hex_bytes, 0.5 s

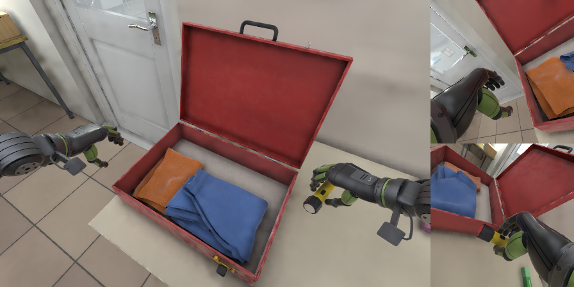R 275 485 265, -14 97 19, -57 -24 79, 30, tips 16 22 124, 21 66 125, 4 69 125, -13 70 121, -27 64 109. L -295 456 377, 9 97 24, -35 26 -90, 56, tips 15 -12 124, 21 -82 125, 4 -82 125, -12 -83 121, -28 -85 109. Base. Head 0 48. Camera 613, 0 74 67, 100 0 0

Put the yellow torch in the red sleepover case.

AD1AE18997F9768A4CD5D8008008008008008008008008008008008008008008007FD8047FF8008008006B6800800800800800800800800800800800800800800800800800800800800
